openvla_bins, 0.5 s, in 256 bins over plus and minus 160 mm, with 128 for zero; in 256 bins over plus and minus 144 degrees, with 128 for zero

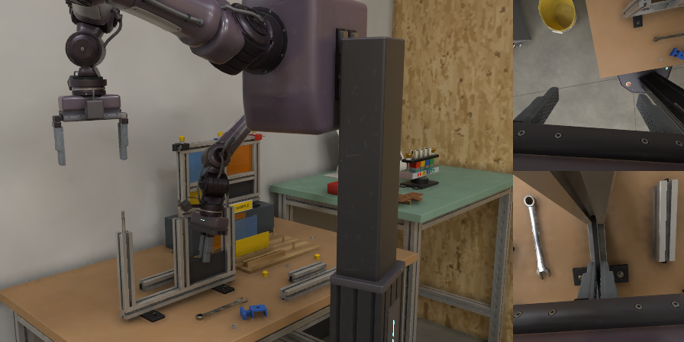R -145 242 1545, -13 99 3, -71 -12 69, 5. L -326 -30 1102, 1 98 18, 87 -10 49, 110. Base. Camera 1344, -1 -98 -19

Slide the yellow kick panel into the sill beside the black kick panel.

128 123 127 128 128 128 46 128 128 128 128 128 128 255 128 128 128
